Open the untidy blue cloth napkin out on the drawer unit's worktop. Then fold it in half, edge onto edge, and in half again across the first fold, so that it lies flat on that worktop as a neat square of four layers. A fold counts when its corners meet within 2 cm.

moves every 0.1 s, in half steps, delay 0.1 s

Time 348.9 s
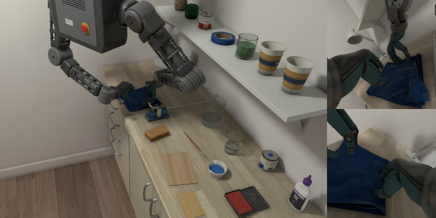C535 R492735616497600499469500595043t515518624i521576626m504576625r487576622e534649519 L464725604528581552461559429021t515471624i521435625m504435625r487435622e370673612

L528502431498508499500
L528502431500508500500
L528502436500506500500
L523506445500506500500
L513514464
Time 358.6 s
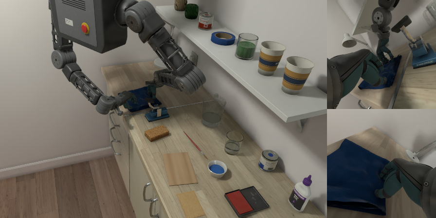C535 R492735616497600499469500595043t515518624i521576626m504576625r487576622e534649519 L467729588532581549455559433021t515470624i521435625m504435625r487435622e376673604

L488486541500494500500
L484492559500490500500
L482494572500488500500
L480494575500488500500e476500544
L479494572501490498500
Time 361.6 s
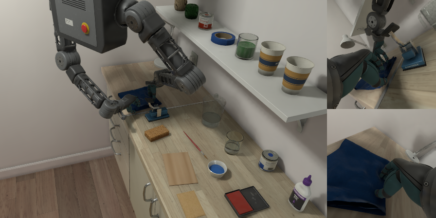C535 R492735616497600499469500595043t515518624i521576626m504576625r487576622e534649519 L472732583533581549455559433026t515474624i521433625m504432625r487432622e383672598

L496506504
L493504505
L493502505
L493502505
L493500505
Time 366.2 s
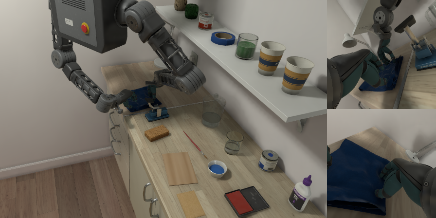C535 R492735616497600499469500595043t515518624i521576626m504576625r487576622e534649519 L467728591533581549455559433027t515474624i521433625m504432625r487432622e375673607

L474502561
L478504552
L489514526
L497520501
L505516485
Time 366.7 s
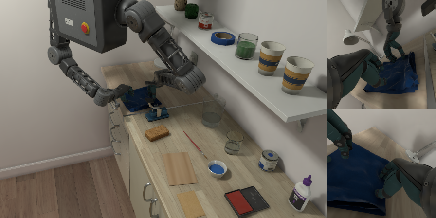C535 R492735617497600499469500595043t515518624i521576626m504576625r487576622e534649519 L462729604533581549455559433027t515474624i521433625m504432625r487432622e368673616

L509508478
L510502476
L513500475
L512500477
L512498477
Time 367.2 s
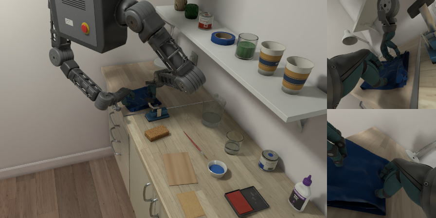C535 R492735616497600499469500595043t515518624i521576626m504576625r487576622e534649519 L464731599533581549455559433027t515474624i521433625m504432625r487432622e371673611

L510498476
L510500476
L510502476
L511500479
L506502483
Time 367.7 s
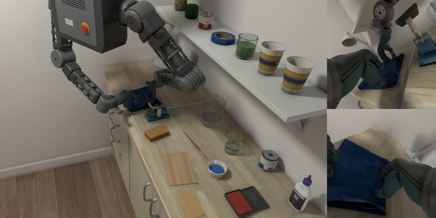C535 R492735616497600499469500595043t515518624i521576626m504576625r487576622e534649519 L467731592533581549455559433027t515474624i521433625m504432625r487432622e375673606

L504502488
L502504492
L504502493
hold
hold
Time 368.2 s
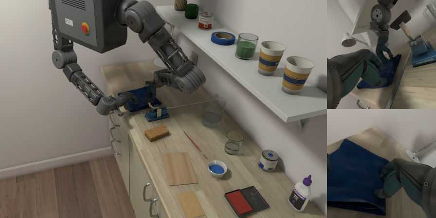C535 R492735616497600499469500595043t515518624i521576626m504576625r487576622e534649519 L468732589533581549455559433027t515474624i521433625m504432625r487432622e377673604

hold
hold
R500498500 L500492500
R500494500 L500484500
R500490500 L499478502
R500488500 L499476506
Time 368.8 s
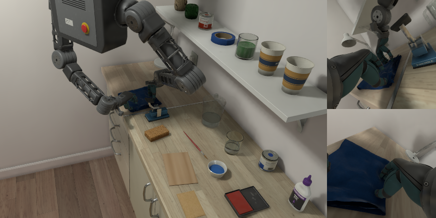C535 R492735616497600499469500595043t515518624i521576626m504576625r487576622e535648519 L468730589533581549455559433026t515474624i521433625m504432625r487432622e377673604

R500488500 L495478520500498500500e490502520
R498488499 L489484535500494500500e487502527
R498486499 L484488555500490500500
R496482498500502500500 L477492569500490500500
R497480496 L476494575500490500500
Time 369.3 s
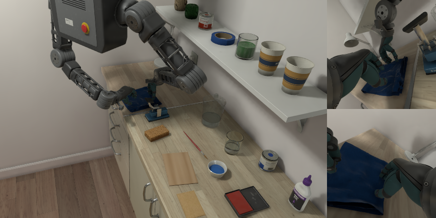C535 R492731616497600499469500595043t515518624i521576626m504576625r487576622e535647518 L466725596531581550458559431026t515474624i521433625m504432625r487432622e373673609

R497480496500502500500 L477494572500490500500
R498484495 L484494555500490500500
R499490497 L488496537
L494498517502496501500
R500498500500502500500
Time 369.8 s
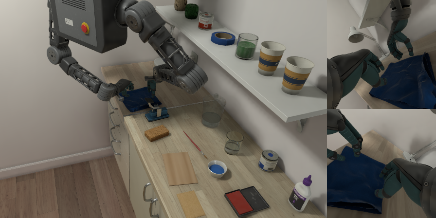C535 R491727615497600499470500595043t515518624i521576626m504576625r487576622e536646516 L461724612527581552463558428026t515474624i521433625m504432625r487432622e366673617

hold
hold
L506502487500502500500
L513502473500504500500
L523502454500506500500
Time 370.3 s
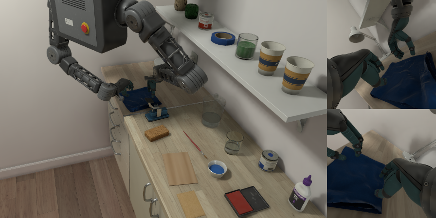C535 R491727615497600499471500596043t515518624i521576626m504576625r487576622e536646516 L461724612526581553463559428026t515474624i521433625m504432625r487432622e367673617

L529502438500508500500
L533502429498508499500e540502464
L534502428498508499500
L536502429500508500500
L535504430500508500500
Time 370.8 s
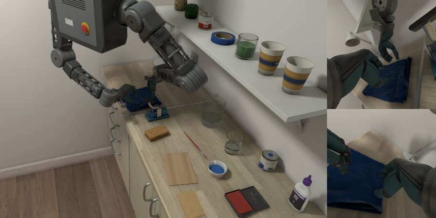C535 R491727615497600499471500596043t515518624i521576626m504576625r487576622e536646516 L468725596530581551459559430026t515474624i521433625m504432625r487432622e375673608

L528508440500508500500
L520512456500506500500
L509520478
L504524493
L500528500
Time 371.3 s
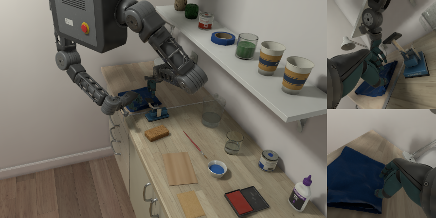C535 R491727615497600499471500596043t515518624i521576626m504576625r487576622e536646516 L475727583532581550455559433026t515474624i521433625m504432625r487432622e384672599

L499526502
L495518502
L491510504
L487504504
L487500503
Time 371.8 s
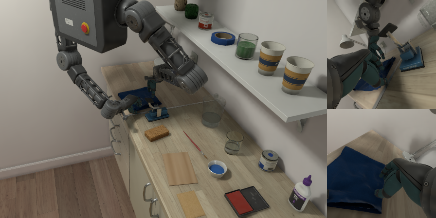C535 R491727615497600499471500596043t515518624i521576626m504576625r487576622e536646516 L474733583532581549456559433026t515474624i521433625m504432625r487432622e385671598

L488500501
L490500502
L490500502
L490500502
L490500502
